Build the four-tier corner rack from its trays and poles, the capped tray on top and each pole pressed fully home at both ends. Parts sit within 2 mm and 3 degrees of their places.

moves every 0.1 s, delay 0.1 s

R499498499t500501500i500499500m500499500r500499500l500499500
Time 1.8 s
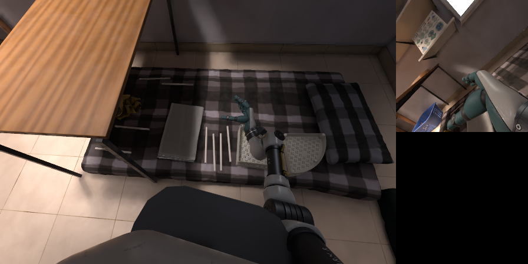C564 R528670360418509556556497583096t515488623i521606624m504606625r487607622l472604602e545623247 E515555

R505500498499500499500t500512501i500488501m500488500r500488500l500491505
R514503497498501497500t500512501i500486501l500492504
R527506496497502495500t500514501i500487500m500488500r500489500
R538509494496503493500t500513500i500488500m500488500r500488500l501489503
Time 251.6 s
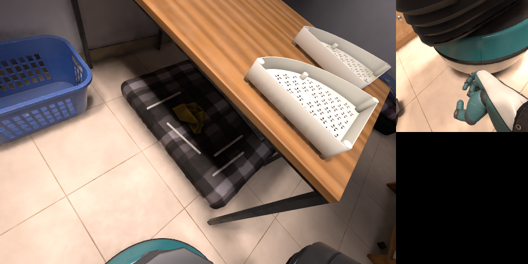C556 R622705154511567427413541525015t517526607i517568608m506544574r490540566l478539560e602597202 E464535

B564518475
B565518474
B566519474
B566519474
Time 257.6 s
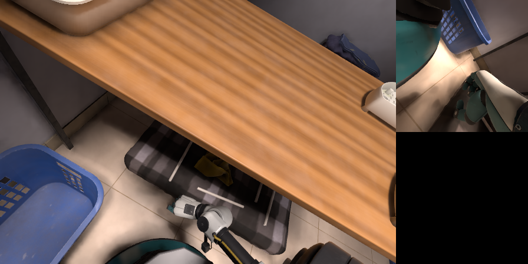C556 R538706282501596528403494522015t517526607i517568608m506544574r490540566l478539560e587611208 E464535

R479504548505511503500
R486511551502510500500
R494514552500509497500
R502514549498507496500
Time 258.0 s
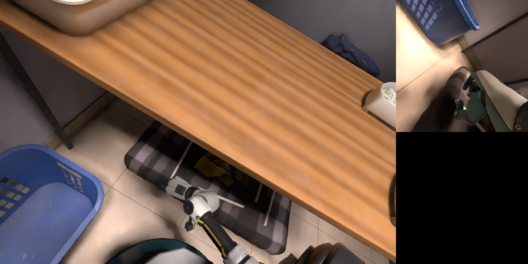C556 R533710303504595531407492536015t517526607i517568608m506544574r490540566l478539560e576620220 E464535

R507513545497506495500
R509509535497505495500
R507505524498504496500
R505501512
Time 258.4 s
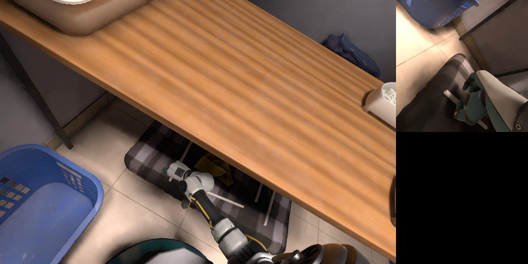C556 R536715318512596526410499543015t517526607i517568608m506544574r490540566l478539560e570623234 E464535

hold
hold
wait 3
R499498499
hold
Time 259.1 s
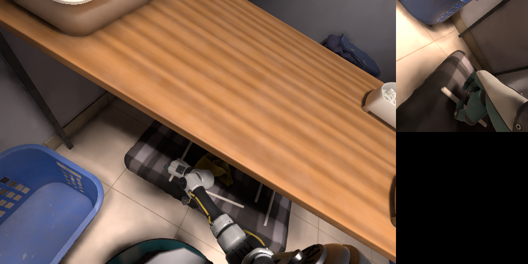C556 R537715319513596526410500543015t517526607i517568608m506544574r490540566l478539560e570623235 E464535

hold
hold
R500508500
R499518500
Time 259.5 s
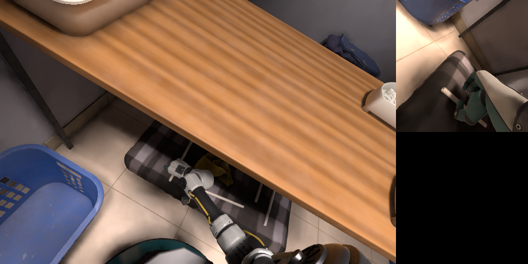C556 R536717319513596527410500543015t517526607i517568608m506544574r490540566l478539560e569623235 E464535

R499522500
R499518500
R500514500
R500510500
